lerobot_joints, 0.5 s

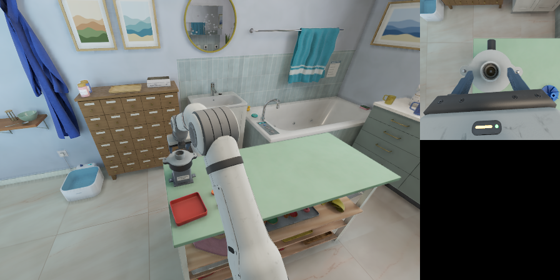R joints -10 42 78 0 34 0, 781 129 1041, 43 8 -90, 18 -98 0, 76. Torso joints 547. Camera 11 131 1598, 81 -17 -55, -21 -98 0
{"j1.pos": -10.1, "j2.pos": 41.5, "j3.pos": 78.1, "j4.pos": 0.3, "j5.pos": 34.2, "j6.pos": -0.3, "grip.pos": 69, "t1.pos": 547.4}

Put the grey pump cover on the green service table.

{"j1.pos": -10.1, "j2.pos": 40.2, "j3.pos": 76.9, "j4.pos": 0.3, "j5.pos": 36.8, "j6.pos": -0.4, "grip.pos": 69, "t1.pos": 526.1}
